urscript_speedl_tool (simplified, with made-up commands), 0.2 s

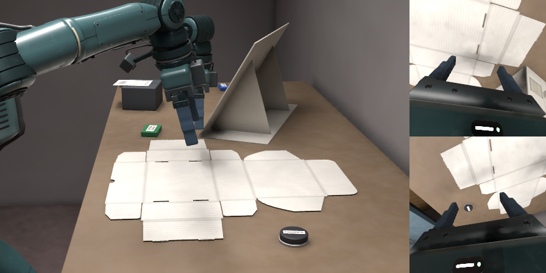R -23 309 1006, 23 97 10, 1 -10 99, 95. L -16 391 1334, 0 100 -3, -6 3 100, 95. Base. Camera 500, 0 31 95, 100 0 0

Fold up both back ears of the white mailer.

right: speedl(in_tool([-0.085, 0.075, 0.216, 0.05, 0.32, -0.10]), a=5)
right: rq_move(35)
left: speedl(in_tool([-0.141, 0.079, 0.078, 0.08, 0.03, 0.00]), a=5)
left: rq_move(35)
set_base([0.000, 0.000, 0.00])
